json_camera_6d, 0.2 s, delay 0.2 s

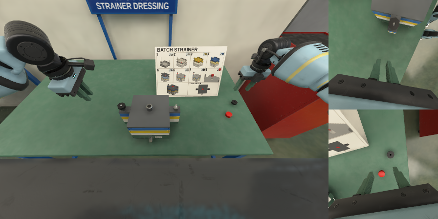R 420 -115 593, -1 58 81, 100 1 0, 54. L -304 -57 437, 1 45 89, 1 89 -45, 16. Base. Head 0 54. Camera 568, 0 -58 -81
{"right": {"position": [0.420, -0.115, 0.593], "rotation": [0.005, -0.814, 0.581, 1.000, 0.008, 0.002], "gripper": 0.054}, "left": {"position": [-0.304, -0.057, 0.437], "rotation": [1.000, -0.013, -0.003, 0.010, 0.893, -0.451], "gripper": 0.016}, "base": [0.000, 0.000, 0.000], "head": [-0.001, 0.950]}

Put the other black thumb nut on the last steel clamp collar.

{"right": {"position": [0.455, -0.096, 0.643], "rotation": [-0.009, -0.817, 0.577, 1.000, -0.005, 0.008], "gripper": 0.054}, "left": {"position": [-0.304, -0.056, 0.437], "rotation": [1.000, -0.013, -0.003, 0.010, 0.893, -0.451], "gripper": 0.016}, "base": [0.000, 0.000, 0.000], "head": [-0.003, 0.950]}
